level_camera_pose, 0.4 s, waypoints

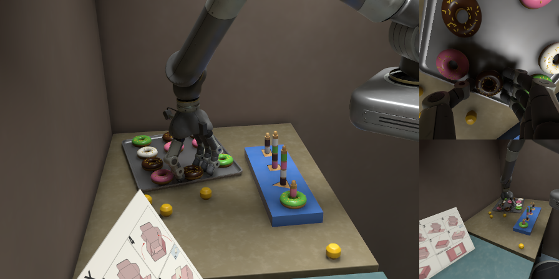R -68 601 1164, 1 100 0, 76 0 65, 59, tips 0 -42 175, 30 36 178, 0 40 178, -30 38 178. Camera 629, -1 40 91, 100 3 0
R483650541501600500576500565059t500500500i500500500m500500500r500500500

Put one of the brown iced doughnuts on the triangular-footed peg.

R483648541501600500576500565043t500503500m500496500
